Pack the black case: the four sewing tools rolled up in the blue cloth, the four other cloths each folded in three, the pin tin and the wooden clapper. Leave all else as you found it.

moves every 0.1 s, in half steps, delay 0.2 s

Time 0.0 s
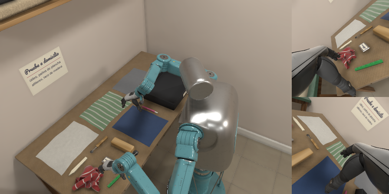C542 R464739489500600500408500540096t515488623i521606624m504606625e517697546 L441753388500600500592500460096t515512623i521394624m504394625e509741336

hold
R513502513 L498506506500502500500
R530504534500502500500 L496514514500506500500
R541506551500504500500 L494518520500510500500
R544506556500504500500 L495520523500510500500
R546506554500504500500 L493522522500510500500
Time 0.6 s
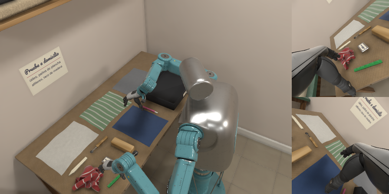C542 R468739493500600500409500541096t515488623i521606624m504606625e519697549 L441755390500600500590500457096t515512623i521394624m504394625e509741336

R547506553 L493522522500510500500
R546506554501504498500e544500549 L493520522500510500500
R546508554501504498500e549500549 L496520521500510500500
R544506553501504498500 L494522520502510501500
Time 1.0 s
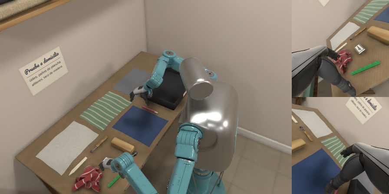C542 R477740505499600500410499543096t515488623i521606624m504606625e527699561 L439760395500600500587499451096t515512623i521394624m504394625e507740336

R545506551499504497500 L493522522502510501500
R544506553 L493520522500510500500
R546508554500504500500 L495520523500510500500
R546506554500504500500 L495522523500510500500
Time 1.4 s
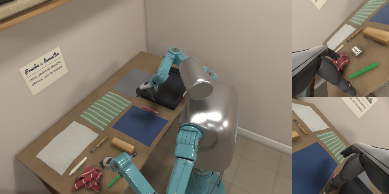C542 R487742516500600500411500546096t515488623i521606624m504606625e538700571 L438764400500600500583500444096t515512623i521394624m504394625e506740337

R545506551501504498500 L494522520500510500500
R544506553501504498500 L493520522500510500500
R544506553e579504529 L493520522500510500500
R533504541500502500500e563500518 L494514516
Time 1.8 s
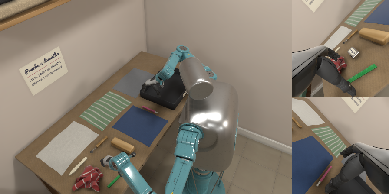C542 R497743527500600500412500548096t515488623i521606624m504606625e552702579 L437769404500600500579499438096t515512623i521394624m504394625e503739337

R514502519 L498508506502504501500
hold
L500502500500500500500
R500500500
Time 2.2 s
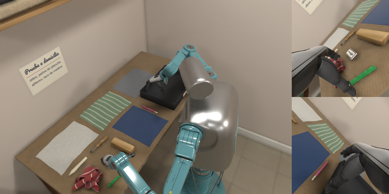C542 R502744534499600500413500549096t515488623i521606624m504606625e565703583 L436771407500600500576500435096t515512623i521394624m504394625e501740339

hold
hold
hold
Li499500500m500508500
Li497500500m500530494
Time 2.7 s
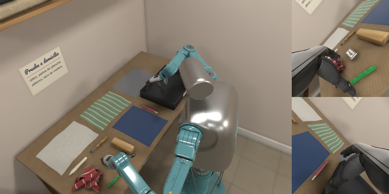C542 R502744534500600500413500549096t515488623i521606624m504606625e565703583 L436771407500600500576500435096t515512623i521394624m504394625e501740339

Li495500500m501552474
Li495500500m502550454
Lm501528458
Lm501509477
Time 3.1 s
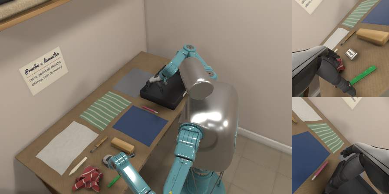C542 R502744534500600500413500549096t515488623i521606624m504606625e564703583 L436771407500600500576500435080t515512623i517395624m505439608e501740339

Lm501501492
Lm500501498
Lm500500499
hold
Ri499500500m500495500
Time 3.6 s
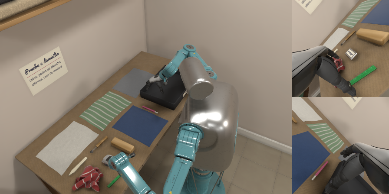C542 R502744534500600500413500549096t515488623i521606624m504606625e564703583 L436771407500600500576500435072t515512623i515395624m506456575e501740339

Ri497500500m500471496
Ri495500500m501447477
Rm502449460
Ri497500500m502470456
hold
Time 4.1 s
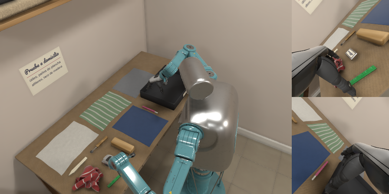C542 R502744534500600500413500549080t515488623i517605624m505562611e564703583 L436771407500600500576500435072t515512623i515395624m506456574e501740339

hold
hold
hold
R497510501500490500500t500502501i500498501 L500506500t500498501i500502501
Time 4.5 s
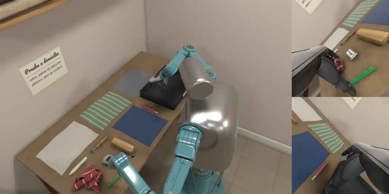C542 R502744534500600500413500549072t515488623i515605624m507543575e564703583 L436771407500600500576500435072t515512623i515395624m506456574e501740339

R496522502500480500500i500496501 L503510499i500505502
R495528504500476500500t500504501i500494502m500500499 L503514499t500498501
R495526504500474500500t500514503i500484503m500500497 L503514499500502500500t500493502i500510503m500500499
R495526504500474500500t500505501i500500499m499500500 L503514499t500497500i500502500m500501500
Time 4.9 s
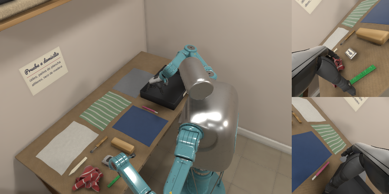C542 R502747534500600500409500541067t515489624i515600625m507543575e567705584 L436773407500600500576500435069t515511623i515398625m506456574e501740339

R495526504500476500500t500509502i500495501m500500499 L503512499t500495500i500502499m500501500
R495526504499476502500t500496499i500506498m500500501 L503512499t500497500i500501499m500500501
R495526504500476500500t500498499i500499499 L503514499t500495501i500504501m500499500
R493526503500474500500i500501498 L503514499t500481501i500518501m500500498
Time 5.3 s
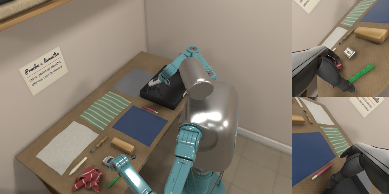C542 R500752535500600500403500523054t515499626i515594627m506543573e572708585 L437776407500600500575500434059t515505624i515403625m506457574e503741339

R493526503500474500500t500501499i500497499 L503514499500502500500t500497500i500504500m500500499
R493526503499476502500t500503500 L503514499t500501499m500500501
R495526504499476502500t500504500i500495498 L503514499t500503498i500497495m500500501
R493526503500476500500t500504500 L503514499t500499497
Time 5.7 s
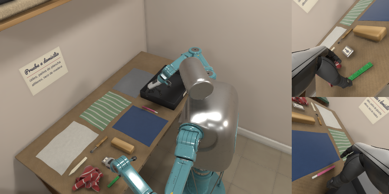C542 R499758536500600500400500505056t515497625i515593625m506543574e577711585 L437778406500600500575500434045t515495625i515413626m506457573e504742339

R493526503500474500500i500496495 L503512499t500496495i500504492
R493526503500474500500t500503499 L503512499t500495493
R495528504500476500500t500503497i500496493 L503512499500502500500t500493497i500503500
R495526504500476500500t500504495 L503514499t500485498i501514497m500500498
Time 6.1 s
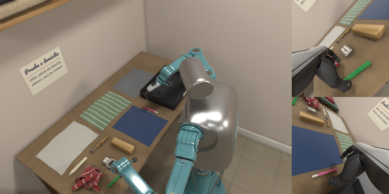C542 R498763536500600500401500486048t515502625i515586621m506543574e579713585 L438781406500600500575500434043t516494621i515415619m506457574e505744339

R494526506500476500500t500505492i500496493 L503514499t500498495i500504493m500499500
R492526504500476500500 L503514499t500501491m500500501
R493526503500474500500t499505492i500497494 L503514499t500504493i500497493m500500501
R494526501498474499500t500505492i500498496 L503514499t500498493i500502495
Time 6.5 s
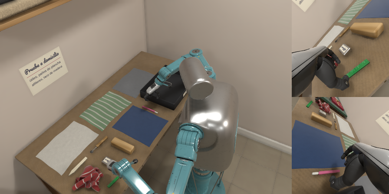C542 R497769537500600500405500469039t516508618i516581613m506543574e580714585 L438784406500600500574500433030t516485615i516423613m506456574e506745339

R493526503498476499500t500505493i500496497e490500501 L503512499500502500500t501496496i501504497
R493526503499476502500t501504495 L503512499i501504499
R493526503499474502500t501504497i501496499 L501514498t500496499i500505500
R495526504500474500500t500504498i500499499 L503514499t500495499i500504500
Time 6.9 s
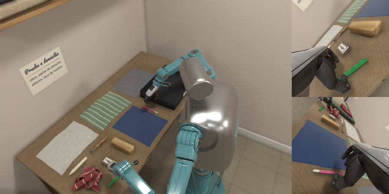C542 R495775538500600500412500452031t515515609i516578608m506543574e578715585 L439787406500600500574500432028t516484607i516424608m506456574e507746339

R495526504500476500500t500506499i501494498m500500498 L503514499t500497499i500502499
R495526504500476500500t500502500i500498500m500500501 L503514499t501491498i502508497m500500497
R493526503500474500500t501504500i500496501m500500501 L503512499500502500500t500498500i500503500m500501500
R493526503502474501500i500497501 L502508501t501499500m500500501
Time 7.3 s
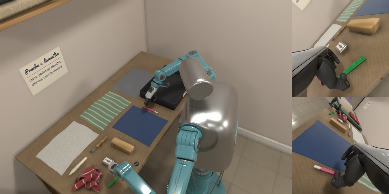C542 R494780539500600499423499437023t516520606i517573606m506543573e576717585 L440790406500600500574500432021t516479606i517429607m506456574e508747339

R493528503502474501500i501495500 Lt500501500i500500501
R495526504500476500500 L500500500t501492498i502509497m500500498
R495524504500478500500t500503500i500497500 Lt500499501i500500501m500499500
R496514502500486500500 Lt500500501m500500501
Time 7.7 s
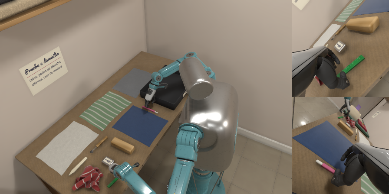C542 R493786539500600500436500423018t517523606i517568607m506543574e571720584 L440791406500600500573500432016t517476606i517432607m506457574e509747339

Rt501503500 Li499495502
Rt501503499i501496499m500500499
Rt501507498i502492497m500500497
R500502500t500499500i500499500m500501500
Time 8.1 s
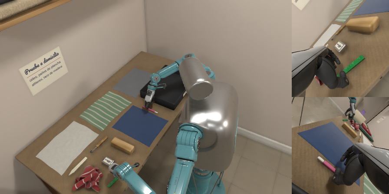C542 R492789539500600500443500418013t517526606i517566608m506543574e569722583 L440791406500600500573500432015t517474606i517432608m506457575e509747339

R500510500t500498501i499504501m500500501 L500506500
R500518500 L500514500
R501520503 L500516500
R502520501 L500516500
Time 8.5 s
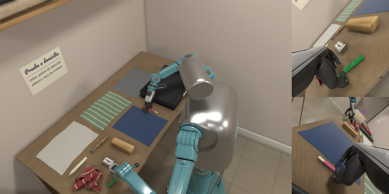C542 R492790539500600500443500418012t518527606i518565607m506544574e569722583 L440792406500600500573500432015t517474606i517431608m506457575e509748339

R500520500 L500516500
R500520500 L500516500
R500520500 L500516500
R500520500 L500516500
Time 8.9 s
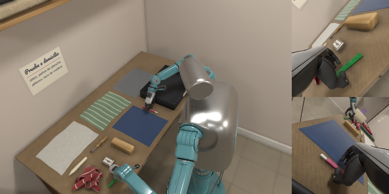C542 R492794540500600500443500418013t518527607i517567607m506543574e568724583 L440796406500600500573500432015t517474606i517431608m506457575e509749340

R500520500e494502498 L500516500
R499520502 L500514500
R499512502 L500508500
hold
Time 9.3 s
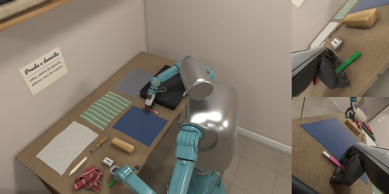C542 R492798540500600500443500418013t518527607i517567607m506543574e567725582 L440799406500600500573500432015t517474606i517431608m506457575e510750341

L500500500
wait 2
R500500500 L500502500
R500502500
R500504500 L500504500
R500504500 L500504500
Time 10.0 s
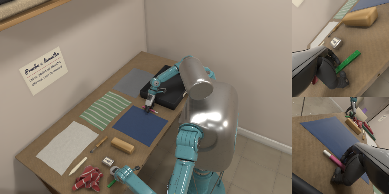C542 R492800540500600500443500418013t518527607i517567607m506543574e567726582 L440800406500600500573500432015t517474606i517431608m506457575e510751341

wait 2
L500502500
R500502500t500503500i500498500 Lt500497500i500503500
Rt500505500i500495501 Lt500495500i500505500
hold
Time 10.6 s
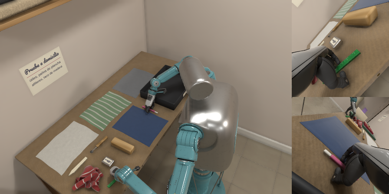C542 R492800540500600500443500418013t518527607i517567607m506543574e567726582 L440800406500600500573500432015t517474606i517432608m506457575e510751341

Rt500503500i501495500 L500502500t501497500i501505500
R502502501i501494500 Li501505500
Rt500502500 Lt500499500i500505500
Rt500502500i500495500 Lt500498500i500505500
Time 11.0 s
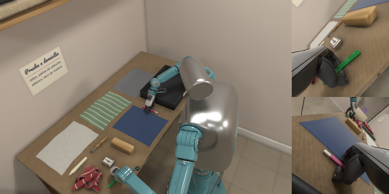C542 R492800540500600500443499418006t518532607i518562608m506543574e567726582 L440800406500600500573500432008t517470606i518437608m506457575e510751341

Ri500499500 Lt500501500i499500500
Rt500501499i500497499 Lt500499499i500501499m500500498
Rt501503498i501495498m500500497 Lt500498498i500502498m500500497
Lt500496498i500503499m500500497
Rm500500497 Lm500500497
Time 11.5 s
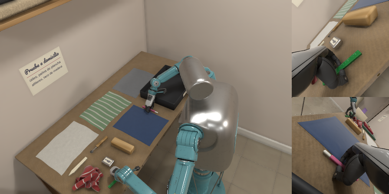C542 R492800540500600500443499418003t517533607i518559608m506543574e567726582 L440800406500600500573500432006t518469606i518440607m506457574e510751341

Rm500500497 Lm500500497
Rm500500497 Lt500498499m500500497
Ri501495498m500500497 Li501504499m500500497
hold
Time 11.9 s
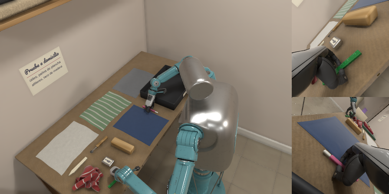C542 R492800540500600500443500418002t518533606i519558608m506543570e567726582 L440800406500600500573500432004t518467606i518440607m506456570e510751341

Rm500500497 Lm500500497
hold
hold
R500498500t500503498m500501499 L500498500
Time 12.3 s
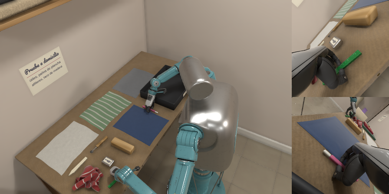C542 R492800540500600500443500418002t518534606i519557608m506544567e567726582 L440800406500600500573500432004t518467606i519440608m506456567e510751341

R500492500 L500494500
R500488500 L500490500
R500484500 L500484500
R500482500 L500482500
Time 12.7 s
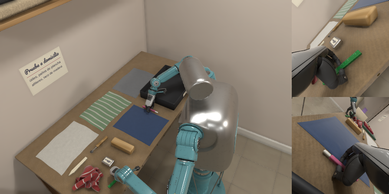C542 R492800540500600500443500418002t518534606i519557608m506544565e567726582 L440800406500600500573500432004t518467606i519440608m506456565e510751341

R500480500 L500480500
R500480500 L500478500
R500478500 L500474500
R500476500 L500472500
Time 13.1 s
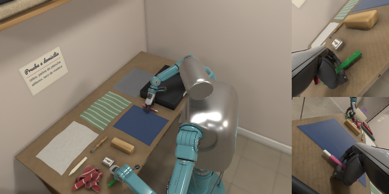C542 R492796540500600500443500418002t518534606i519557608m506544565e568724582 L440796406500600500573500432004t518467606i519440608m506456565e510749340

R500472500 L500470500
R500470500 L500464500
R500466500 L500458500
R500464500 L500454500
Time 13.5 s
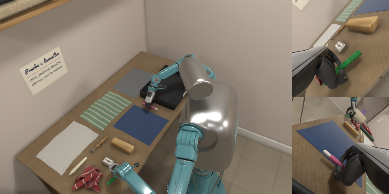C542 R492791540500600500443500418002t518534606i519557608m506544565e569723583 L440791406500600500573500432004t518467606i519440608m506456565e509747339

R500464500 L500456500
R500478500 L498470499
hold
R500500500
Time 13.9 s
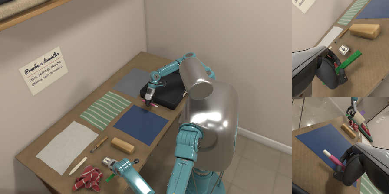C542 R492783540500600500443500418002t518534606i519557608m506544565e570720584 L440781406500600500573500432004t518467606i519440608m506456565e506743338

hold
L502500504
L512500522500498500500
L522502543
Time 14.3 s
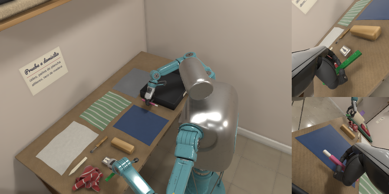C542 R492782540500600500443500418002t518534606i519557608m506544565e570720584 L440780406500600500573500432004t518467606i519440608m506456565e506742337

L530502560500498500500e483530525
L534502568500498500500t500499500i500504498m500499499
L539502579500496500500
L542502585
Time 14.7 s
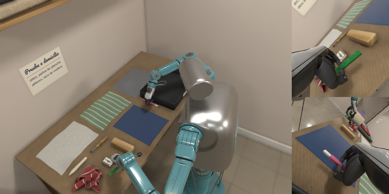C542 R492782540500600500443500418002t518534606i519557608m506544565e570720584 L445780416500600500574500433004t518467606i519440608m506456565e504745340

L546500590502496501500
L546500593502496501500
L548502597500496500500
L549502600500496500500
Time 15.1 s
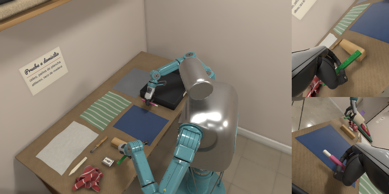C542 R492782540500600500443500418002t518534606i519557608m506544565e570720584 L454781434500600500576500435004t518468607i518440608m506455564e498756352

L549502600
L550502598501496498500
L548504594
L546504590500496500500
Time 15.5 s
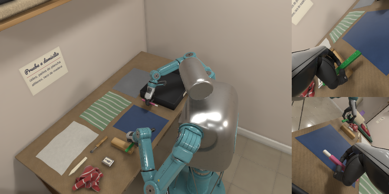C542 R492782540500600500443500418002t518534606i519557608m506544565e570720584 L464781455500600500578500437005t518468607i518440608m506455564e493767373

L546504583
L543504576500498500500
L537504568500498500500
L531504562e500496558
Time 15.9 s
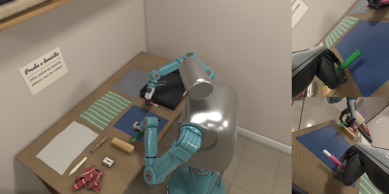C542 R492782540500600500443500418002t518534606i519557608m506544565e570720584 L475782473500600500579500439005t518468607i518440608m506455564e493773394

L528510555502498501500e492490545
L529516550e499494538
L528526545501498498500e511502534
L526530544
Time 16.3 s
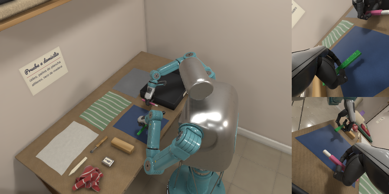C542 R492782540500600500443500418002t518534606i519557608m506544565e570720584 L481784486499600500580500441005t518468607i518440608m506455564e493772407

L524536540
L522536536
L515534524
L509528516
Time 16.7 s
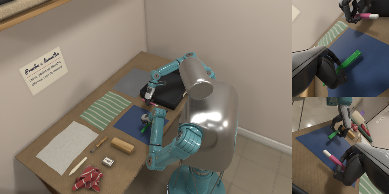C542 R492782540500600500443500418002t518534606i519557608m506544565e570720584 L487790495500600500581500441005t518468607i518440608m506455564e497773414

L504524508
L502518504502498501500
L500516500
L500514500500500500500
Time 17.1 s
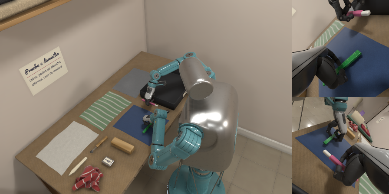C542 R492782540500600500443500418002t518534606i519557608m506544565e570720584 L489796498500600500581500441005t518468607i518440608m506455564e499774416

L500512500
L500508500
hold
hold
